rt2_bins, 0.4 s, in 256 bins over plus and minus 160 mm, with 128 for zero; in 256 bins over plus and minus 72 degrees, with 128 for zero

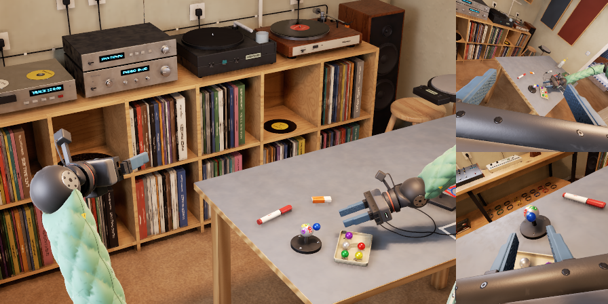R 516 -559 88, 83 44 -34, 47 -88 0, 46. L 843 73 511, -1 -98 -20, -96 -5 29, 110. Camera 107 1154 1185, 37 -81 -45, -91 -41 -1

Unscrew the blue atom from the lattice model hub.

0 134 132 127 128 128 128 148 128 128 128 128 128 128 0
